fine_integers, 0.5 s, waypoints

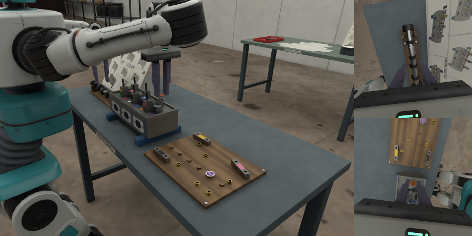R 405 -218 188, -1 0 -100, -99 15 0, 26. L 494 345 85, 0 0 -100, 99 -15 0, 45. Base. Camera -178 -865 504, 65 63 -43, 70 -71 1
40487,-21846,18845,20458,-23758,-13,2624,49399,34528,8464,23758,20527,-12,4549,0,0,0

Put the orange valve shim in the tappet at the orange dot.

42323,-12934,18196,20487,-23784,-53,24,49401,34537,8454,23753,20522,-26,4548,0,0,0
